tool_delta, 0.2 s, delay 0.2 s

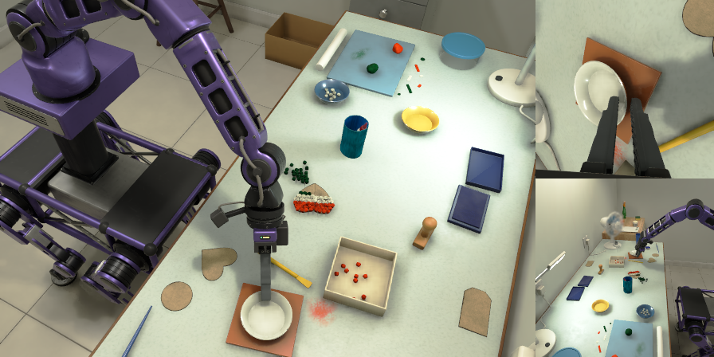R -3 799 390, 1 85 -53, -2 53 85, 14. Camera 828, 0 77 64, 100 0 0

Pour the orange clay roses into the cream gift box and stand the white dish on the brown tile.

R500498476500500500500
